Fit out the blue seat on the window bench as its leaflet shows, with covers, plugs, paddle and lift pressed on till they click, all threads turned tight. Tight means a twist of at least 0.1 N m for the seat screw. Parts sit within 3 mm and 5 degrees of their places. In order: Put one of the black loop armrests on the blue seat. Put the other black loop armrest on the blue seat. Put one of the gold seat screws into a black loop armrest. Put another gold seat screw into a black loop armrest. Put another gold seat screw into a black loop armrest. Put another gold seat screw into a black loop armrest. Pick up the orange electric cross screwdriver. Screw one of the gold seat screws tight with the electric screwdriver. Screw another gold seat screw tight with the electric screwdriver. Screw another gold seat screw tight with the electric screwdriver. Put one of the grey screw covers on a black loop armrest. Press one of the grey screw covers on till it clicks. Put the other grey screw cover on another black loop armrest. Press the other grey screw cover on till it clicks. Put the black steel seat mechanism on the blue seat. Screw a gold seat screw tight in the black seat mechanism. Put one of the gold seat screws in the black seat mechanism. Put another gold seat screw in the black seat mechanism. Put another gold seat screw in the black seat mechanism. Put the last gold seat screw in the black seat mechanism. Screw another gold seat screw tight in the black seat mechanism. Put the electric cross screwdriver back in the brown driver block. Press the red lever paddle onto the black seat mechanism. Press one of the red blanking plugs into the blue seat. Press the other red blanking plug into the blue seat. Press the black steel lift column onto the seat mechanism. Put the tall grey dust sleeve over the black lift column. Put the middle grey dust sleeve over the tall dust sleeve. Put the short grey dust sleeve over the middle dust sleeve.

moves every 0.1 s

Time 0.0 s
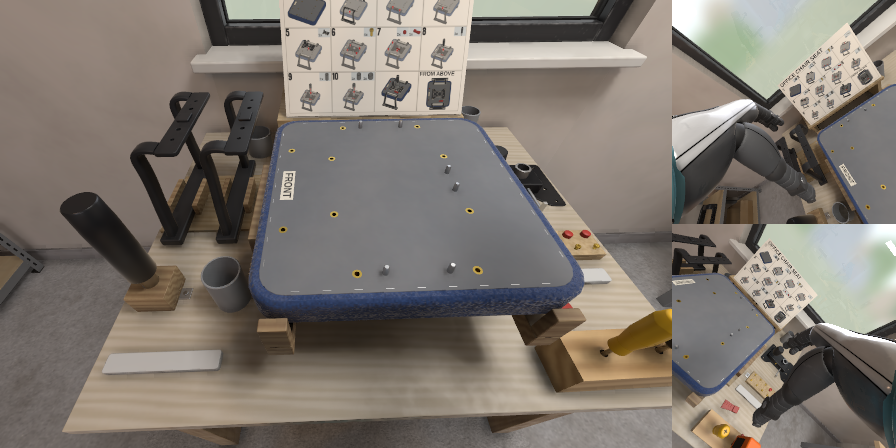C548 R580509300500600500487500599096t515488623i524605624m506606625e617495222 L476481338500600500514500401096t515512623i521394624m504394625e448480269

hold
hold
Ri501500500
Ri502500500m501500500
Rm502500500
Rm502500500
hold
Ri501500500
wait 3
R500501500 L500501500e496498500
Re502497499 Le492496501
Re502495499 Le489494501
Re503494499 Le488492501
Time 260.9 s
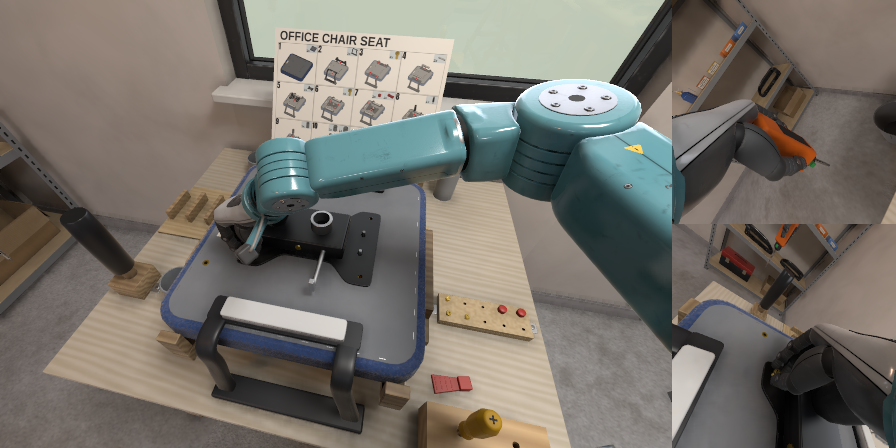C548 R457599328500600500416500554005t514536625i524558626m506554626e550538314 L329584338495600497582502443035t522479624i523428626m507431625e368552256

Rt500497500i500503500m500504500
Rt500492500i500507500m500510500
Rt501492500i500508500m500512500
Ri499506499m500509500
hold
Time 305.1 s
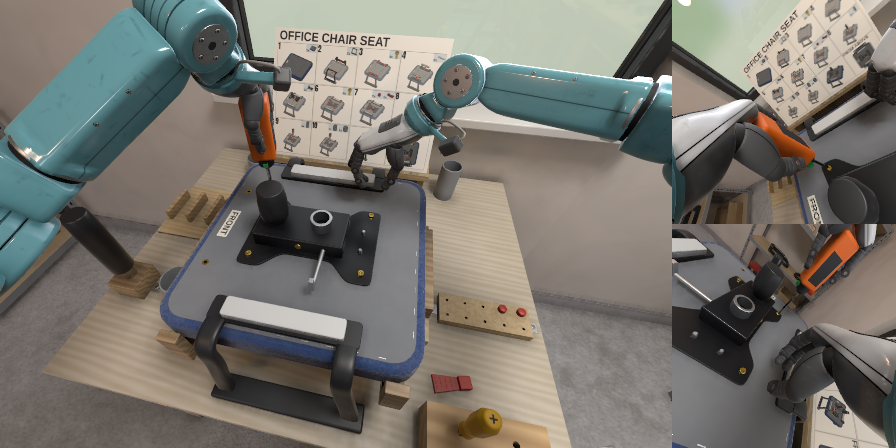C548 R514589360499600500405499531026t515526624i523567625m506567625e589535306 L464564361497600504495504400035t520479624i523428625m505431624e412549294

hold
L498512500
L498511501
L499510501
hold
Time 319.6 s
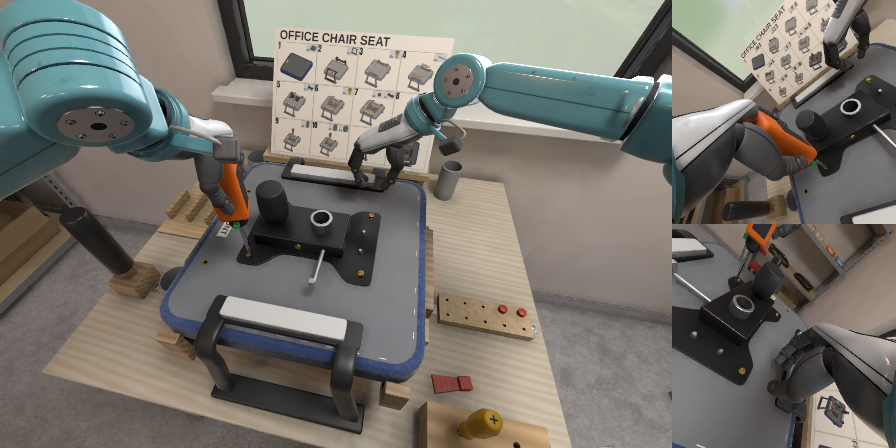C548 R514589360499600500405499531026t515526624i523567625m506567625e589534306 L457566328498600500495500400035t524480624i524429625m506432624e391545284

L499500502
L499499501
L499498501
L499497501t497458483i497523493
L499496501
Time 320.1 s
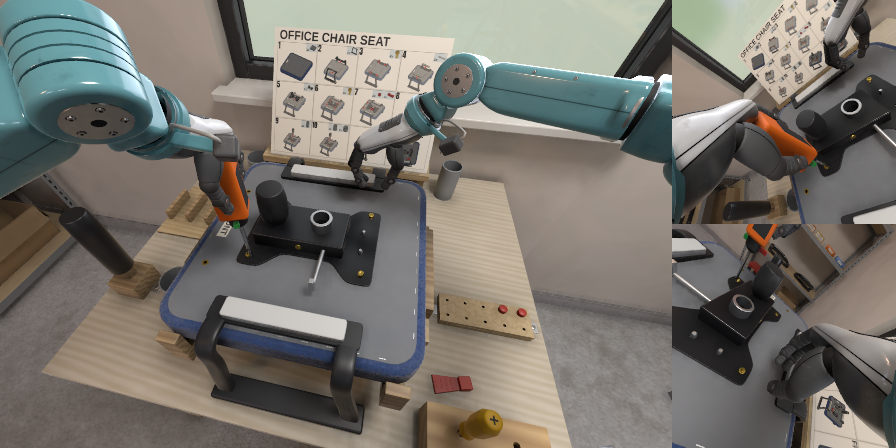C548 R514589360499600500405499531026t515526624i523567625m506567625e589534306 L457566328498600500495500400035t524480624i524429625m506432624e391545284

L499494501
L499492501
L499489500e500490501
L500487499e499486501
L501488498e498486500
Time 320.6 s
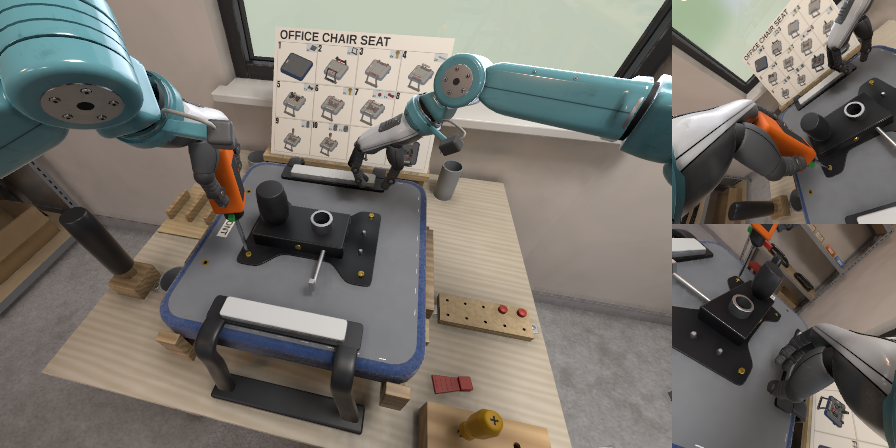C548 R514589360499600500405499531026t515526624i523567625m506567625e589534306 L457562328497600501495501400035t522480624i523428626m506431624e391541284

L500491499e499488500
Le498493499
L500498500
hold
hold
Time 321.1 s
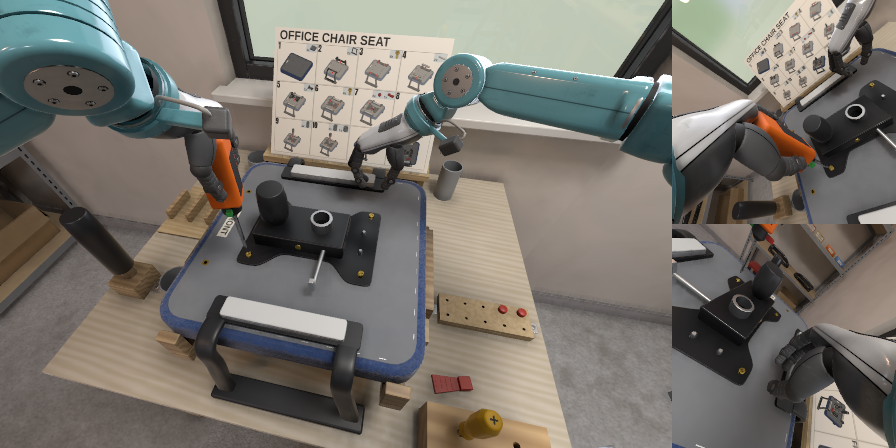C548 R514589360499600500405499531026t515526624i523567625m506567625e589534306 L457560328497600501495501400035t522480624i523428626m506431624e391538284

L500503499
L500508499501500500500
L499512498501500499500
L499512498501500499500
L499511499501500499500
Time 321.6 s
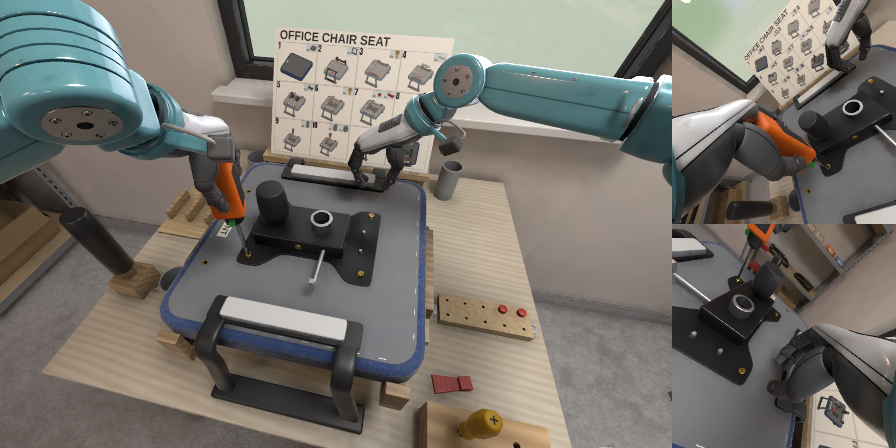C548 R514589360499600500405499531026t515526624i523567625m506567625e589535306 L456565327498600503495503400035t522480624i523429625m506431624e389541283

L500510499
L500513500
hold
hold
hold
